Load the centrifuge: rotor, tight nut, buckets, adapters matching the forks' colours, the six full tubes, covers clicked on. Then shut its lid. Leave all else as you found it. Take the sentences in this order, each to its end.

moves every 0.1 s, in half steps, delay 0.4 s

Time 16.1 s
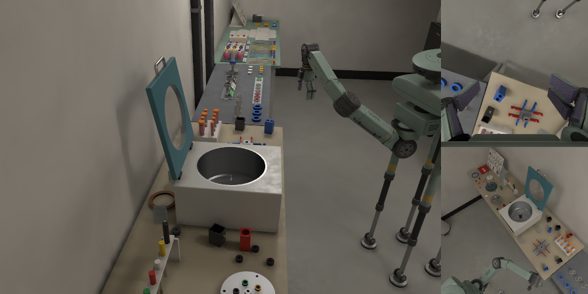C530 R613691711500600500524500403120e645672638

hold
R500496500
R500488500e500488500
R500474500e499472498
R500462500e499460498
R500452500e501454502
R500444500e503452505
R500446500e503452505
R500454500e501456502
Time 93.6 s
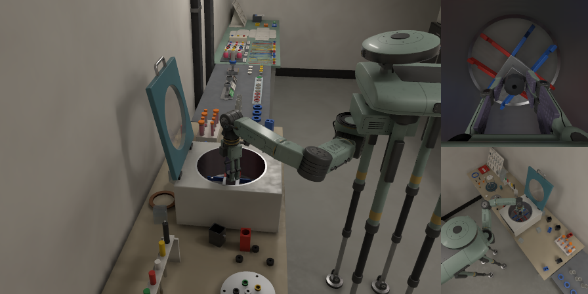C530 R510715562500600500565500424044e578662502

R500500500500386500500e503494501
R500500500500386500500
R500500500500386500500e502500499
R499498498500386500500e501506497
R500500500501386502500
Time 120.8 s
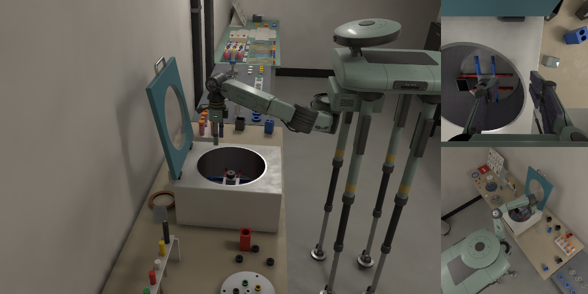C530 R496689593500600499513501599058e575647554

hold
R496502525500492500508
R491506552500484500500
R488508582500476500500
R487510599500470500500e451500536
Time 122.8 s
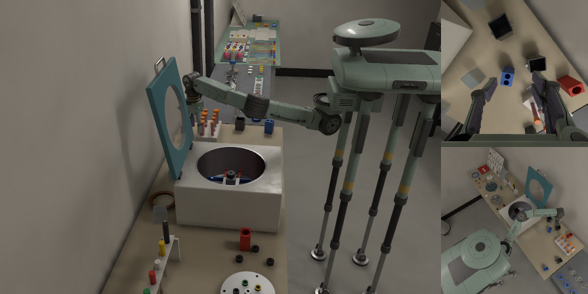C530 R464712659501600500435501576066e534657603

R490516503
R497506499
R500504500500500500500
hold
hold
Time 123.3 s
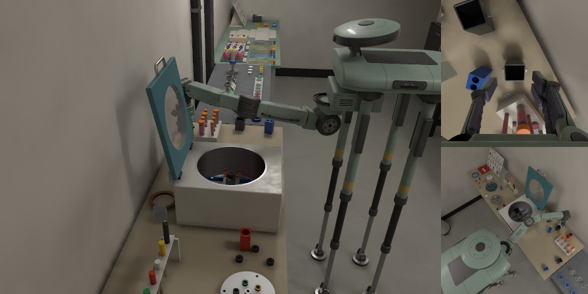C530 R455722667500600500425500566066e530665617

hold
hold
hold
R499500498
R501500497
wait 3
R499514498
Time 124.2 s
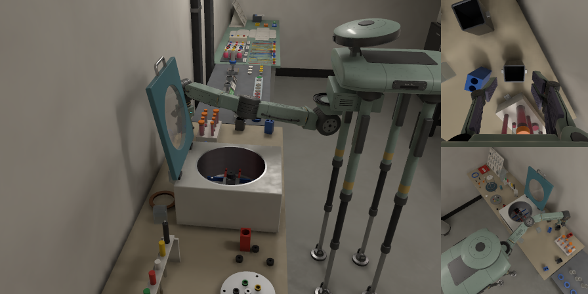C530 R455723667500600500425500566066e530665617

R499530498
R499544498
R500548500
R500544500
R500536500
R500520500
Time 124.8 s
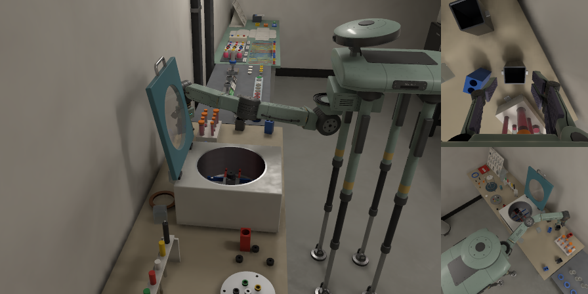C530 R455727667500600500425500566066e530667616

hold
hold
R500498500500500500473
hold
R500500500
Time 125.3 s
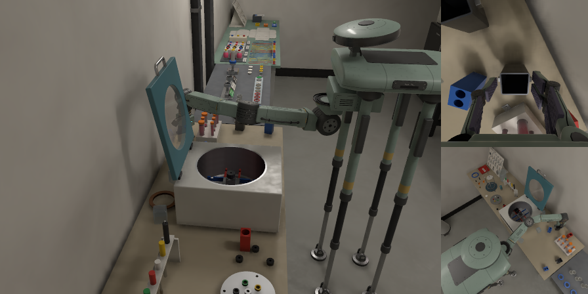C530 R455736667500600500425500566066e529671615

hold
hold
hold
hold
hold
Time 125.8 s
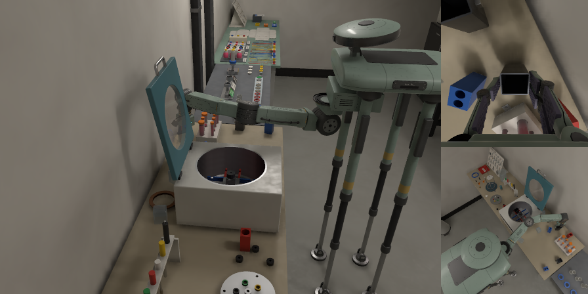C530 R455735667500600500425500566051e529671615

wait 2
R501478497
R504452495
R512422488500506500500
R524410478500510500500
R539410463500514500500
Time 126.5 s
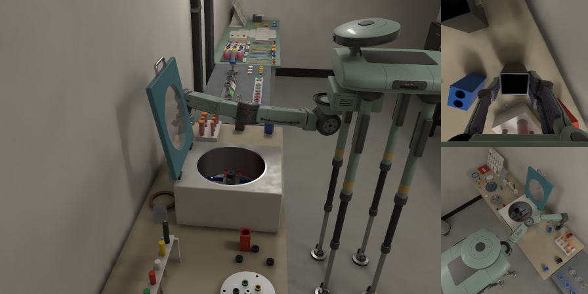C530 R455735667500600500425500566051e529670615

R551418449500518500500
R559430442500522500500
R564438436501524497500
R566444435501522497500
R567444432501522497500e548472420
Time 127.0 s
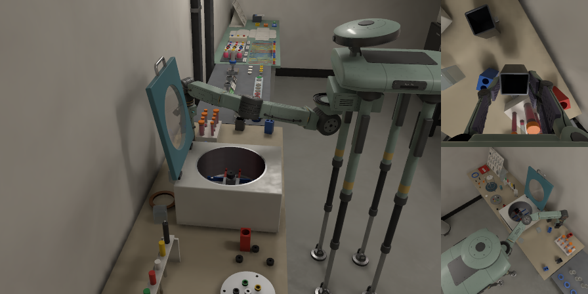C530 R461715661499600500430500572051e534658604

R568446434499522498500e545494422
R567448432499522498500e545498427
R559448428501524497500
R549444422501524497500
R535444414499524498500
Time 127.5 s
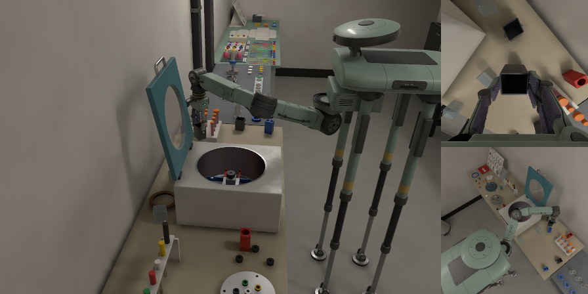C530 R478699644499600500446499584051e546649582

R519450407499522498500
R508462400499522498500
R505474395499524498500
R504486393500524500500e539504463
R504494393500522500500e540504465
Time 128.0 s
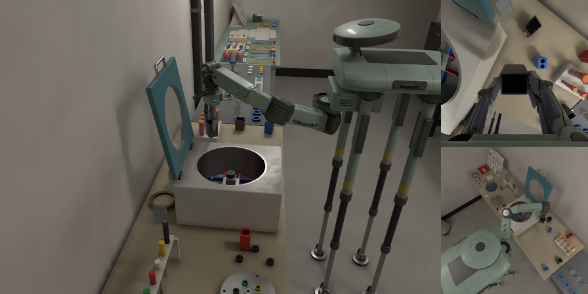C530 R490686623499600500465500594051e559646567

R503500391500522500500e536510467
R503506391500524500500
R504520393500524500500
R502534398498524501500
R503554415497522499500
